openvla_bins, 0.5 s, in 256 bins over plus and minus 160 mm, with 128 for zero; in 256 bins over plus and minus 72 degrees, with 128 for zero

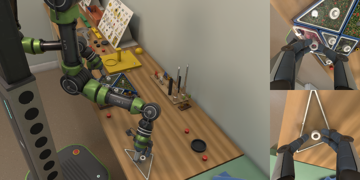R 33 297 1148, 2 77 64, 55 -55 63, 32, tips 0 -25 145, 12 24 146, -12 24 146. L -216 -56 1485, 2 76 64, 98 12 -17, 14, tips 0 16 145, 12 -15 146, -12 -17 146. Base. Camera 1774, 0 -78 -62

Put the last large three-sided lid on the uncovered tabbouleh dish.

128 128 128 128 128 128 68 128 127 129 128 129 129 128 129 129 128 141 138 128 128 128 0 128 128 128 128 128 128 128 128 128 128 128 128
